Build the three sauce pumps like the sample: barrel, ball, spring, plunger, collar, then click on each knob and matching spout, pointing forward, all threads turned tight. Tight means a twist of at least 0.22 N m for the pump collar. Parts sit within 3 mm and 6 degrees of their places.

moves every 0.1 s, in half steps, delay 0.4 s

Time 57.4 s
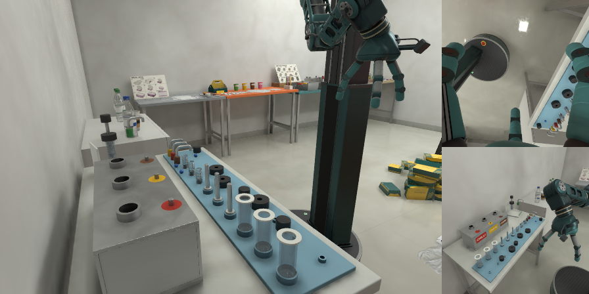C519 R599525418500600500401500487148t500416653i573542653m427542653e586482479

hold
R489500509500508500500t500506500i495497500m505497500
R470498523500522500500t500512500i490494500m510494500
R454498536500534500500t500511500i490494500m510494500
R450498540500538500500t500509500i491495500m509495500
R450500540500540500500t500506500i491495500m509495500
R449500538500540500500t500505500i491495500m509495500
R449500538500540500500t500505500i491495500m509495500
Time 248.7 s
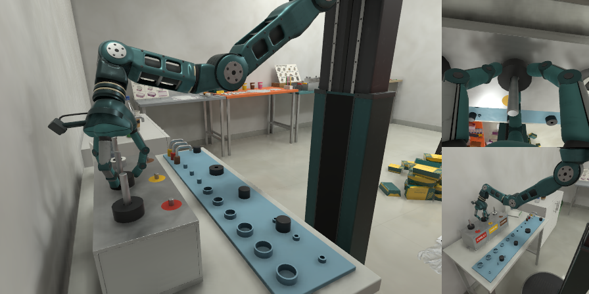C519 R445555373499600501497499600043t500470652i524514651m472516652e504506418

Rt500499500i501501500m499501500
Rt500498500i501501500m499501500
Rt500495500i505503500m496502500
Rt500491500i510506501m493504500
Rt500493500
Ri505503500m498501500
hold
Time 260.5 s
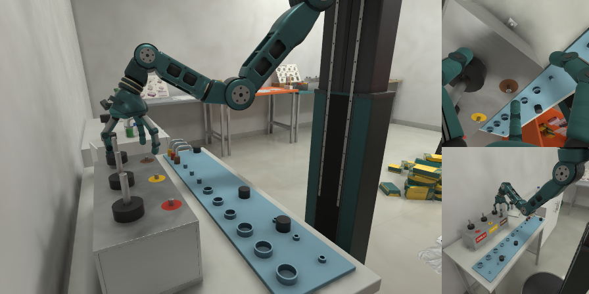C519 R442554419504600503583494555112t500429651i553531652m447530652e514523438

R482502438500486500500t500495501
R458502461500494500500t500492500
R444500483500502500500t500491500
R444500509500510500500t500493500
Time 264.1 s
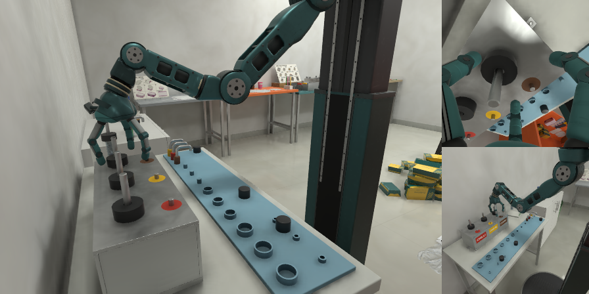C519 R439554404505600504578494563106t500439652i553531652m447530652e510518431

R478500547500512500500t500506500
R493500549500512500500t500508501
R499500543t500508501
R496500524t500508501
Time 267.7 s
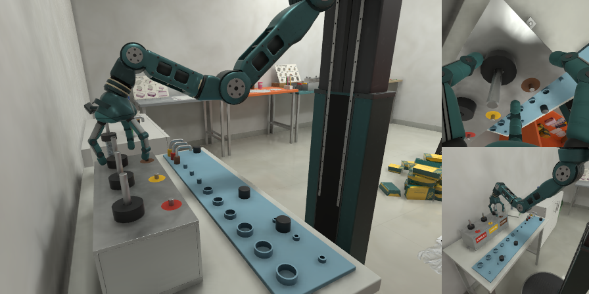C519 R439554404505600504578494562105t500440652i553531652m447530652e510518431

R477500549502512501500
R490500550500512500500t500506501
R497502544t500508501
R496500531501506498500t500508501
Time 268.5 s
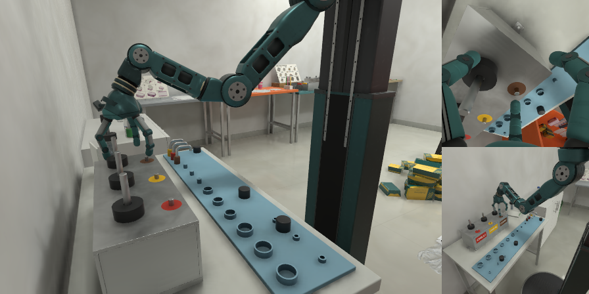C519 R437554416505600503583494556105t500440653i553531652m447530652e509519437

R498498499t500501500i497498500m503498500
R483498484500498500500t500504500i495497500m505497500
R469500465499494502500
R474498454498486504500t500503500i495497500m505497500
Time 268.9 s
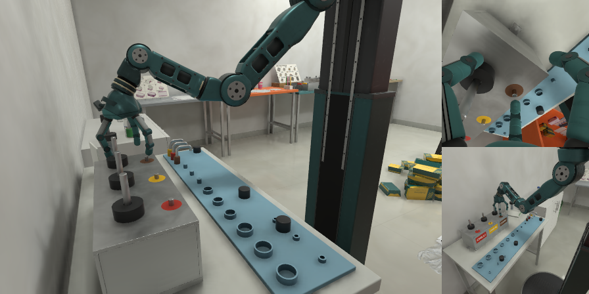C519 R437554416505600503583494556105t500440653i553531652m447530652e509518437

R488498452496480505500i495497500m504497500
R495496455495478507500i495497500m504497500
R498496458492478508500t500502500i495497500m504497500
R501498472496472505500t500504500i496497500m504497500
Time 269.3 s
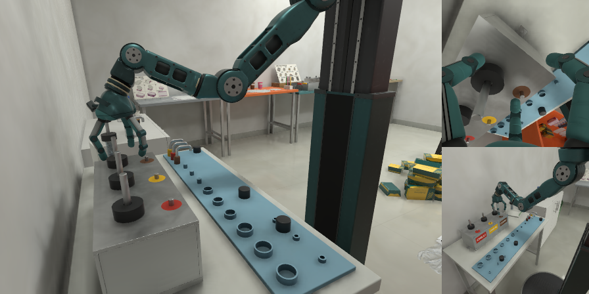C519 R432554410504600503580495560095t500444653i548528652m452528652e505514434

R500500489497468501500t500504500i496498500m504497500
R498500499500466500500t500505500i496498500m504498500
R499502502500464500500t500505500i496498500m504498500
R499502502500464500500t500505500i496498500m504498500
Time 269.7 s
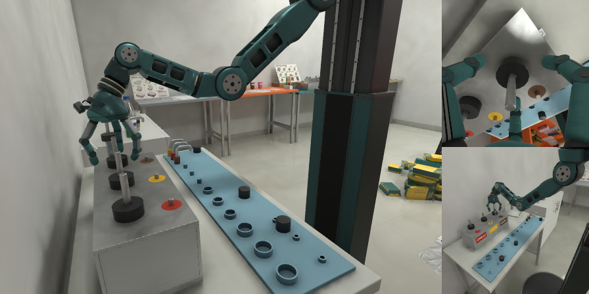C519 R432554402500600500569500572084t500446653i542524652m457525652e505513432

R500500500498464499500t500505500i496498500m504498500
R500498500500466500500t500505500i496498500m504498500
R502502501500466500500t500505500i496498500m504498500
R500502500500464500500t500506500i496498500m504498500
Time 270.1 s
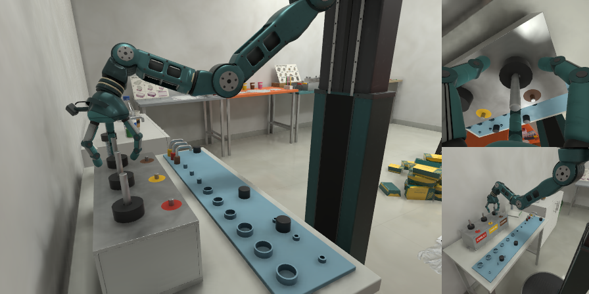C519 R431554402500600500549500587074t500453653i538522652m462522652e502511433

R500502500500464500500t500506500i496498500m504497500
R500500500500464500500t500506500i496498500m504497500
R500500500500466500500t500506500i496498500m504498500
R500500500500466500500t500506500i496498500m504498500
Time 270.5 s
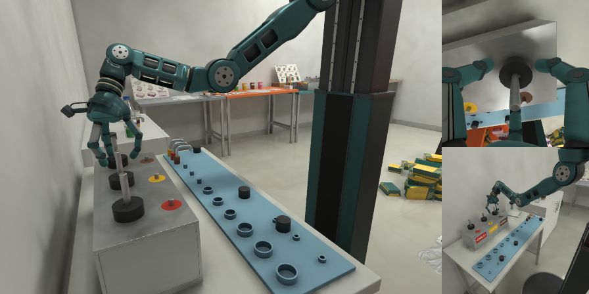C519 R431554402500600500525500597063t500459653i534519652m466519652e499507434

R500502500498468499500t500506500i496498500m504498500
R500508500500478500500t500506500i496498500m504498500
R499514502t500501500i496498500m501500500
R501514503t500505498i495497498m506496498
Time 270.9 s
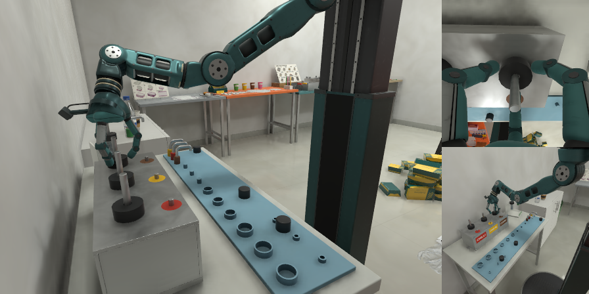C519 R431554402499600500503500600052t500466653i530517652m471517652e497504434

Rt500512495i486492494m515491494
Rt500519492i479488490m524486489
Rt500520492i478487490m525486489
R501510503501504498500
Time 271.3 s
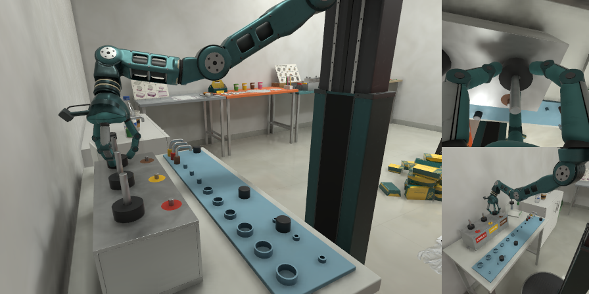C519 R431555402499600500490500600046t500469653i527515652m472516652e494500433

R502510501501522498500
R502510501500540500500m523486489
R501510503500552500500
R501510503500556500500
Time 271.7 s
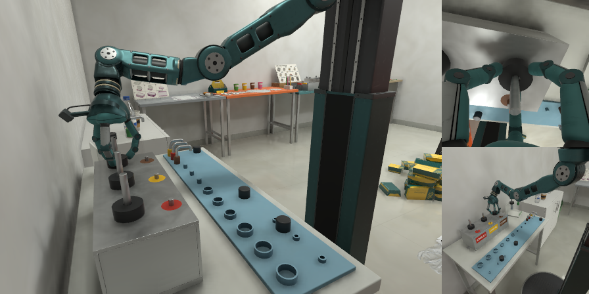C519 R431555402499600500491500600044t500471652i526515652m473516652e494500433

R501510503500556500500
R498500499500494500500
hold
Rt500517493i477488489m523487490
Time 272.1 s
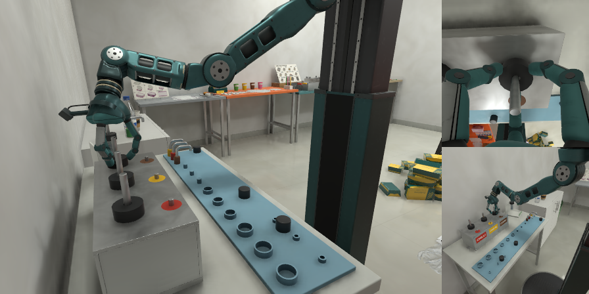C519 R431555402500600500521500598043t500472652i526515652m473516651e499506433

hold
hold
Rt500514495i482491492m519489492
Rt500505499i493496498m508496498
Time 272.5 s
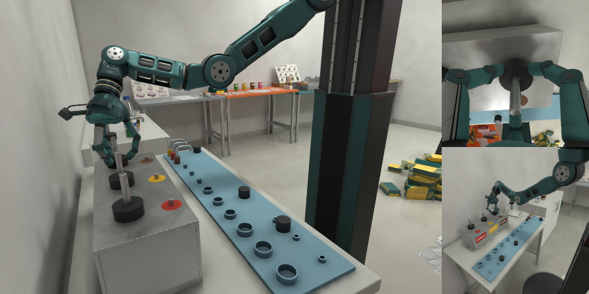C519 R431555402500600500518500598043t500472652i525515652m472516651e498506433

Rt500499500i501500500m500500501
Rt500499500m499500500
Rt500499500i501501500m499501500
Rt500498500i501501500m498501500
Rt500494500i504503500m496502500
Rt500489500i507504500m492505500
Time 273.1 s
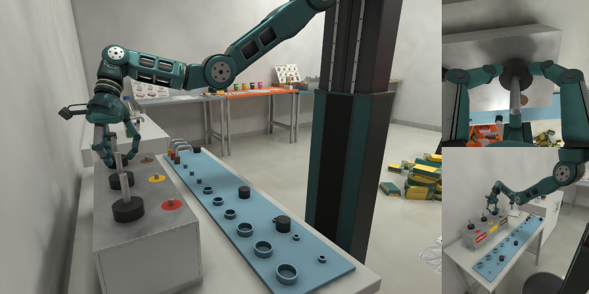C519 R431555402500600500518500598047t500470652i527516652m471517652e498506433

Rt500491500
R500500500t500496500m497502500
Rt500499500i502501500m501500500
hold
hold
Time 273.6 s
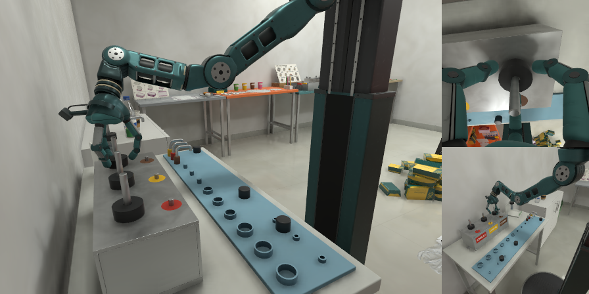C519 R431555402500600500518500598064t500460652i533519652m464521652e498506434

R500472500500498500500t500505500i496498500m503498500
R502444501500496500500m504498500
R504416500500494500500m504498500
R513410501500494500500t500502499i497498499m503498499
R529426503500494500500t500508498i489494497m510494497
R550460506501494498500t500500501i500500501m501500500
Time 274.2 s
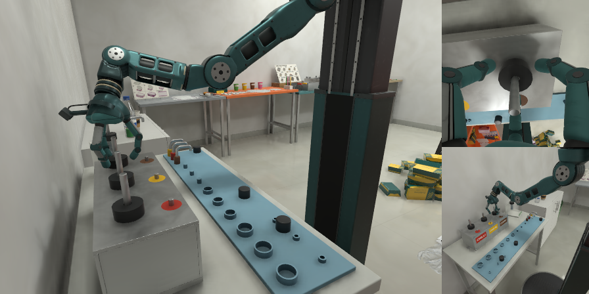C519 R431552402499600500517500599061t500462652i533519652m465520652e498505433

R573500507501492498500t500498501i503502501
R588528508501492498500t500496501m496502502
R596546510501492498500
R596552510501492498500
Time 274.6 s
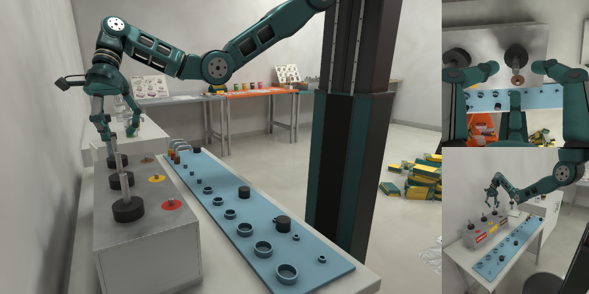C519 R435536402499600500513500599046t500468651i526515651m473516651e498505433

R598554510500490500500
R597554512500490500500
R598552510501492498500
R598552510501492498500
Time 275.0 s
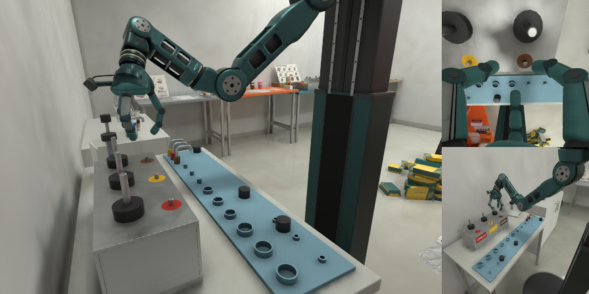C519 R453542404499600500507500600055t500464652i531518652m469518652e511520435

R596552510499492497500
R596554510499490497500
R596552510501490498500
R597552512500492500500
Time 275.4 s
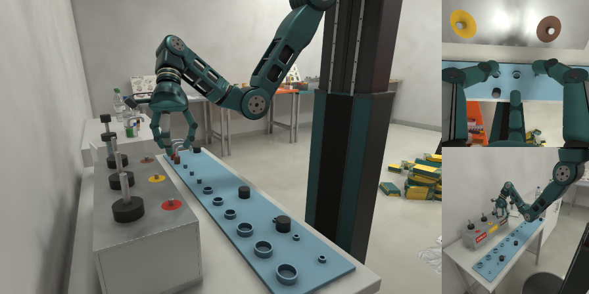C519 R473552406499600500501500600055t500464652i531518652m469518652e529533439

R595552511500492500500
R591552510501492498500
R577548508501492498500
R560544506500494500500
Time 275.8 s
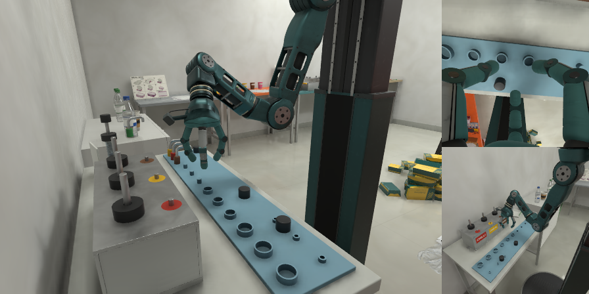C519 R493563408499600500494500600055t500464652i531518652m469518652e549540443

R540538504500496500500
R523532503
R508520501
R502508501500498500500
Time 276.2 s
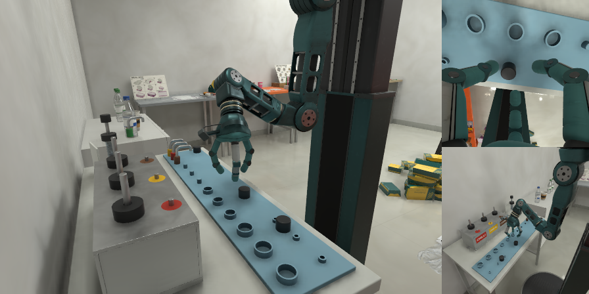C519 R510573410499600500489500599055t500464652i531518652m469518652e567542449

hold
hold
R503518499t500503500i498499500m502499500
R503534499499502497500t500508500i493496500m507496500
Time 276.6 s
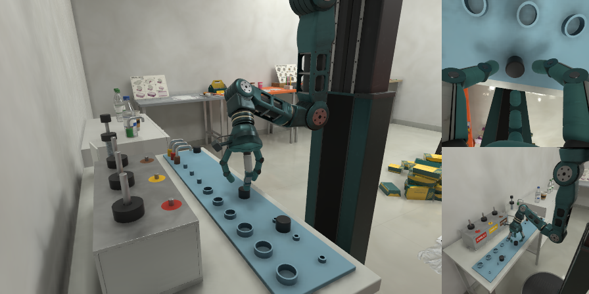C519 R514579411499600500488500599055t500464652i531518652m469518652e571542451

R503538499t500512500i490494500m510494500
R498530499t500512500i490494500m511494500
R500520500t500502499i498499499m503498499
R500508500t500507497i491495496m509495496
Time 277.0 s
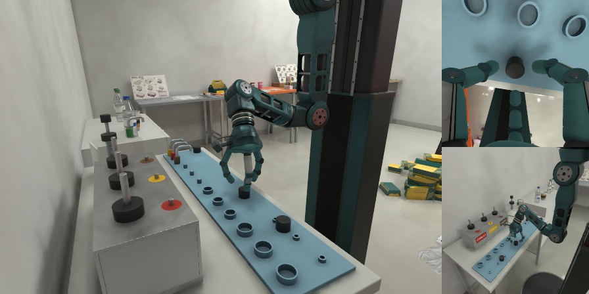C519 R515581411500600500487500599052t500466652i530517652m470517652e572542451

Rt500512495i484491493m515491493
Rt500516494i480489491m519489491
Rt500514494
hold
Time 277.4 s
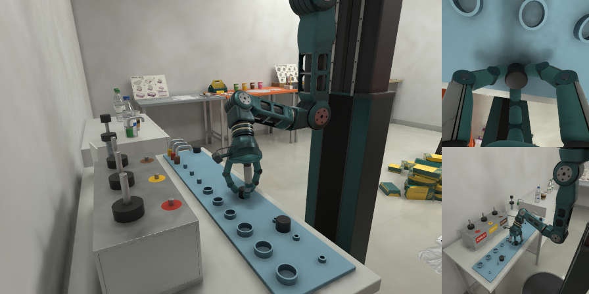C519 R515587411500600500488500599032t500476652i522513652m479512652e573542451

hold
R490476487
R477452473500502500500
R460438451500504500500
R447436435500506500500
R440436425500506500500
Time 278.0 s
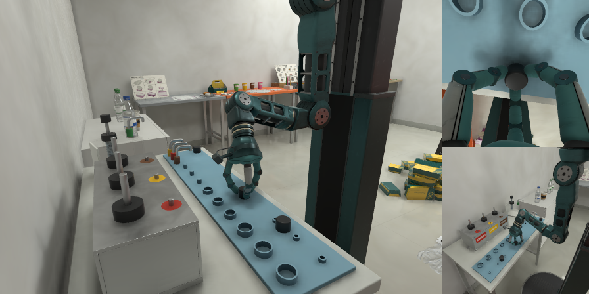C519 R514585410500600500488500599027t500479651i520512652m481511652e572542451

R439436423500506500500
R439438423500506500500
R439438423498506499500
R439438423497506501500
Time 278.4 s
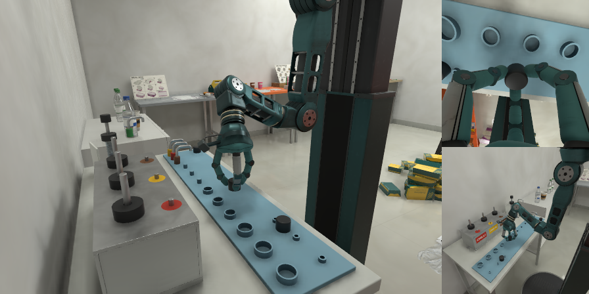C519 R504572398500600500491500600027t500479651i520512652m481511652e556541444

R438438424499506502500
R438438424499506502500
R439436423500506500500
R439438423500506500500
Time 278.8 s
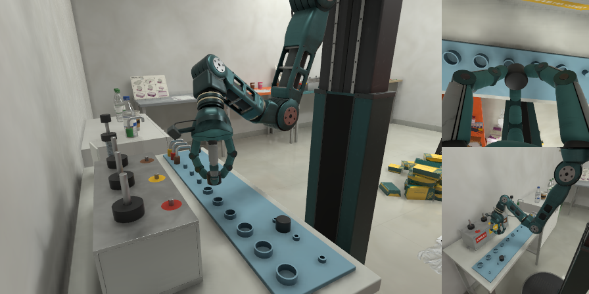C519 R492559382500600500496500600027t500479651i520512652m481511652e538535431

R438438424499506502500
R438438424497506501500
R441438428497506501500
R447446435499504502500
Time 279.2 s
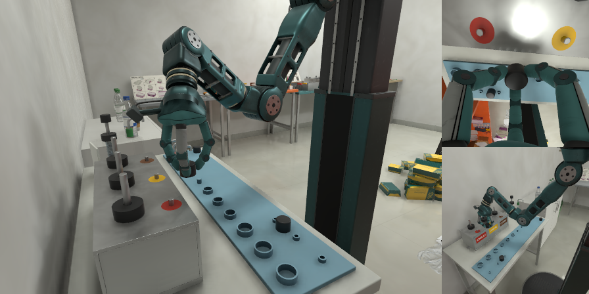C519 R481548368500600500499500600027t500479651i520512652m481511652e527527420

R456454445499504502500
R468466458
R476476470499502502500
R487488484499502502500
